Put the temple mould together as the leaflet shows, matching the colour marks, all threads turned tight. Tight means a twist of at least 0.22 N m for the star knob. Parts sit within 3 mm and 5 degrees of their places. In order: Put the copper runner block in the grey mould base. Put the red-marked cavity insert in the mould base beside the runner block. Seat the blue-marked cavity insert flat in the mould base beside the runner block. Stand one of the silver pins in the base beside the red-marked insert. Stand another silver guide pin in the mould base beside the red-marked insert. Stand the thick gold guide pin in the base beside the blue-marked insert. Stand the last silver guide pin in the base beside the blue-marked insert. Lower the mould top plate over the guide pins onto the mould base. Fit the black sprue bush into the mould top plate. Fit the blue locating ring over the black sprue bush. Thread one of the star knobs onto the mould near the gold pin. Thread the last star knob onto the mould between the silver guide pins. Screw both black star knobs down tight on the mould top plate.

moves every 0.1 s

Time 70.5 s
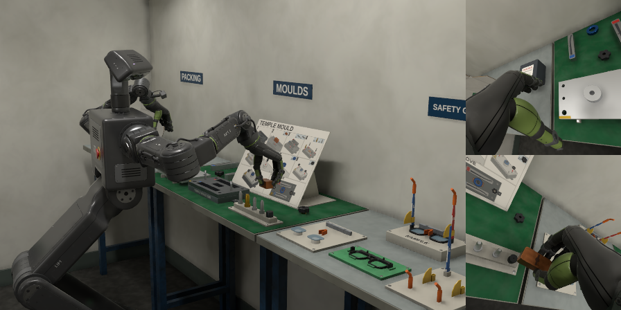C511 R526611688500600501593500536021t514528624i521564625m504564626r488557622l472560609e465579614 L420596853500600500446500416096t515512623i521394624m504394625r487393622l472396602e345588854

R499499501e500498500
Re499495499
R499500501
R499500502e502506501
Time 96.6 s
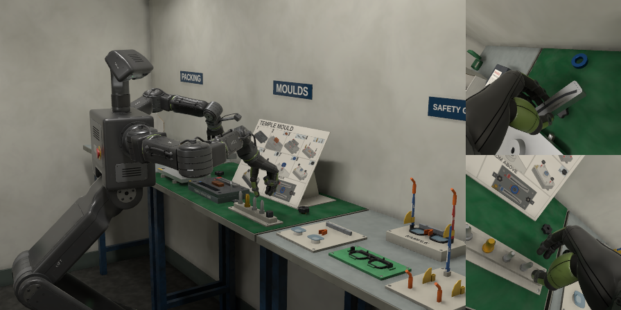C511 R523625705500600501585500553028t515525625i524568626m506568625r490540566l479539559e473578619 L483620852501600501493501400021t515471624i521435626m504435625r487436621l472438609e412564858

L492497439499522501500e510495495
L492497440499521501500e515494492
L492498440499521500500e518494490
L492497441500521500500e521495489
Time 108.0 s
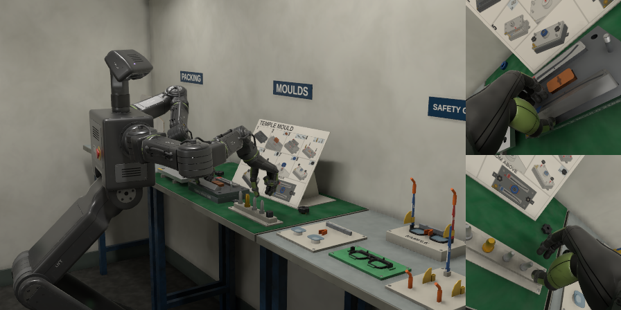C511 R523625705500600501585500553028t515525625i524568626m506568625r490540566l479539559e474578620 L470635789499600508419504441035t515478625i521429625m504429625r487428622l473426609e438560841

Li500505500m500505500r500506500
Lt500498500i500501500m499500500r500505500l500507500
Lt501491498i500503499m500500499
hold
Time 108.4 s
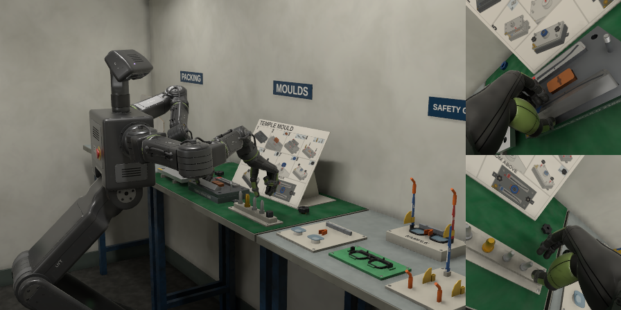C511 R523625705500600501585500553028t515525625i524568626m506568625r490540566l479539559e474578620 L470635789499600508419504441030t515478625i521434625m504432625r487436622l473434609e438560841

Lt501491498i500503499m500502499r500502500l500502500
Lm500502500
Ll500501500
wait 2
Lt500497500
Lt500501500i500499500
Lt500502500i500498500m500497500r500498500l500497500
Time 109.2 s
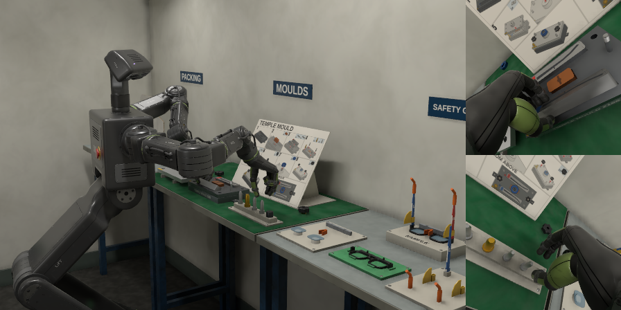C511 R523625705500600501585500553028t515525625i524568626m506568625r490540566l479539559e474578620 L469635789499600508419504441026t515476624i521436625m504434624r487438622l473436609e438560841

Lt500504500i500495500m500495500r500495500l500495500
Lt500504500i500495500m500494500r500494500l500494500
hold
hold
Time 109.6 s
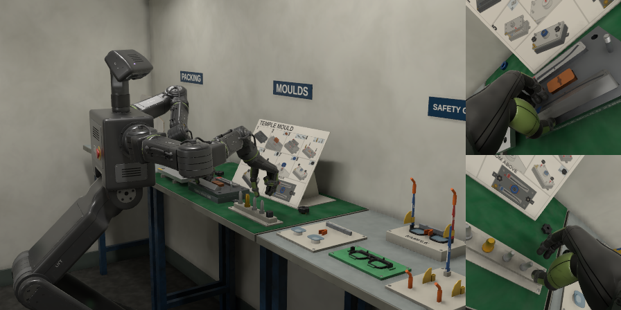C511 R523625705500600501585500553028t515525625i524568626m506568625r490540566l479539559e474578620 L470635789499600508419504441035t515480624i521430625m504429624r487432622l473430609e438560841

Li500497500m500498500r500493500l500492500
Ll500493500
Li500497501m500498501
L499500500499500501500i500498501
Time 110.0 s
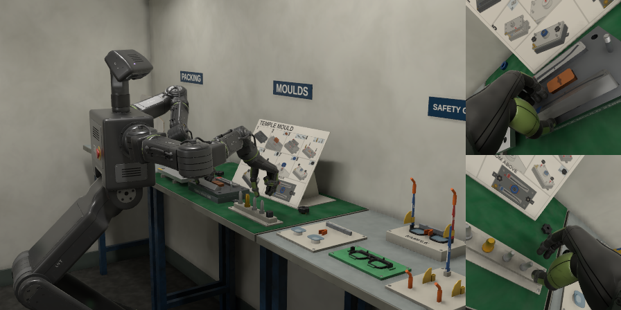C511 R523625705500600501585500553028t515525625i524568626m506568625r490540566l479539559e474578620 L470635789499600508419504441038t515481624i521428625m504427625r487426622l473424610e438560841

L498500499497500504500
L497500499497500504500
L498501500
L498502501
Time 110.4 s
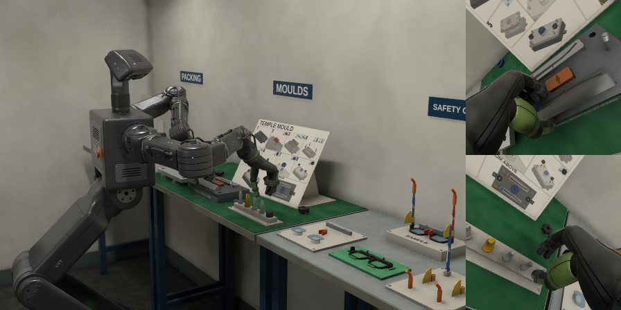C511 R523625705500600501585500553028t515525625i524568626m506568625r490540566l479539559e474578620 L469635789496600505419500441040t515481624i521426625m504426625r487425622l473423609e437560842

L499499500
Li501500500
L499499501
hold
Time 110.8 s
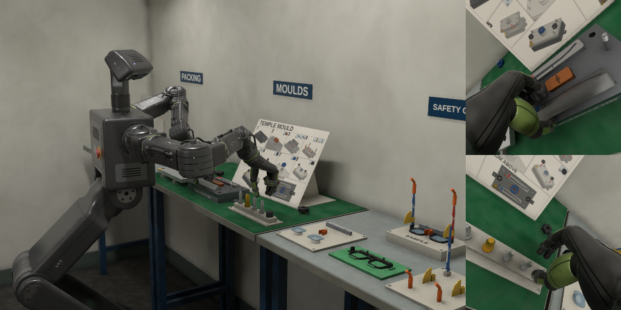C511 R523625705500600501585500553028t515525625i524568626m506568625r490540566l479539559e474578620 L469635789495600505419499441040t515481624i521426625m504426625r487425622l473423609e437560842

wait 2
Lt500493500i499507500m500508500r500508500l500506500
Lt500488500i499512500m500512500r500512500l500511500
Lt500494500i500506500m500505500r500506500l500507500
Lt501495499i500502499m500501499r500504500l500505500
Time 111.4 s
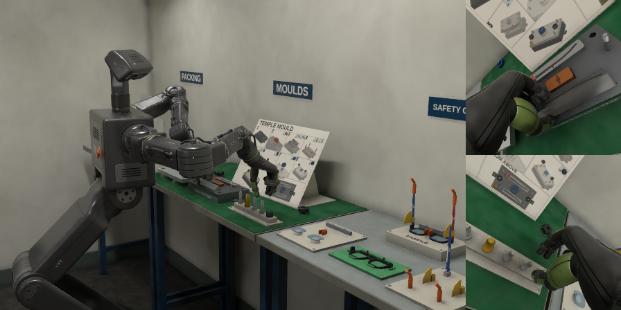C511 R523625705500600501585500553028t515525625i524568626m506568625r490540566l479539559e474578620 L469635789495600505419499441027t515474625i521433626m504432626r487435622l472432610e437560842

hold
Lt501492499i500505499m500504499r500505500l500505500
hold
Lt500494499r500502499
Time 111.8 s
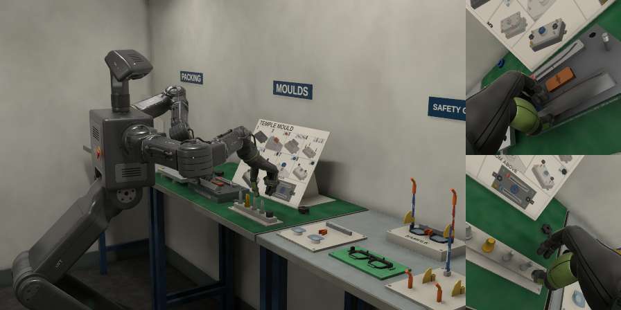C511 R523625705500600501585500553028t515525625i524568626m506568625r490540566l479539559e474578620 L469635789495600505419499441024t515473624i521434625m504433625r487436622l472436610e437560842

Lt500493498i500504499r501503499
L498499501t500495499i500503500r500502499
L498494501t500499500i500501500m500501500r500500501
L499488497t500502500i500498500m500499500r499497501l500498500
L498485484502499495500t500506501i500495500m500496500r500494501l500496500
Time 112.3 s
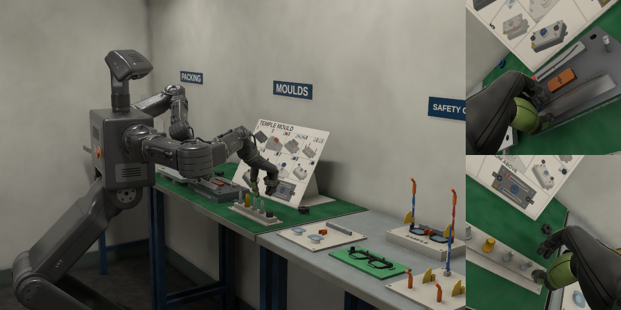C511 R523625705500600501585500553028t515525625i524568626m506568625r490540566l479539559e474578620 L469632788495600505419499441022t515471624i521435625m504434625r487437622l472437610e436558842

L498486470503498491500t500515500i500485500m500486500r500483500l499485501
L502493465503498490500t500520500i500480500m500481500r501478499l500478500
L505499470503498491500l500482500e529500459
L503501484r500490499l502491499
